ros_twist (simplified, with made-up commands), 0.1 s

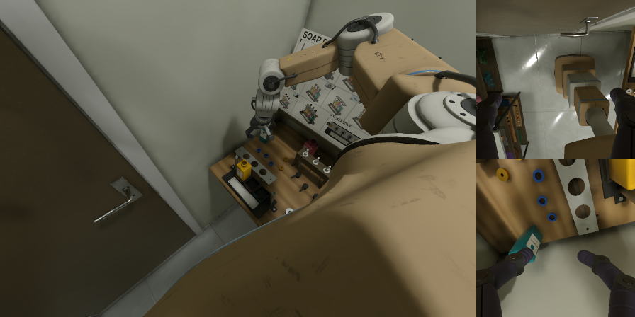R 403 -447 1038, 23 -22 -95, 41 90 -11, 53, tips 0 -35 146, 0 34 146. L 394 228 1414, 0 0 -100, 0 -100 0, 126, tips 0 75 146, 0 -74 147. Base. Head -40 55. Camera 71 -48 1584, 44 -37 -82, -64 -77 0

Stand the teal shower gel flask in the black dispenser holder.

right_twist: {linear: {x: 0.068, y: -0.179, z: -0.003}, angular: {x: -0.17, y: -0.51, z: -0.50}}
right_gripper: {position: 0.053}
right_thumb: {thumb_x: 0.000, thumb_y: 0.000, thumb_z: 0.000}
right_index: {index_x: 0.000, index_y: 0.000, index_z: 0.000}
left_twist: {linear: {x: 0.000, y: 0.000, z: 0.000}, angular: {x: 0.00, y: 0.00, z: 0.00}}
left_gripper: {position: 0.126}
left_thumb: {thumb_x: 0.000, thumb_y: 0.000, thumb_z: 0.000}
left_index: {index_x: 0.000, index_y: 0.000, index_z: 0.000}
cmd_vel: {linear: {x: 0.000, y: 0.000}, angular: {z: 0.00}}
head: {pan: 0.00, tilt: 0.00}
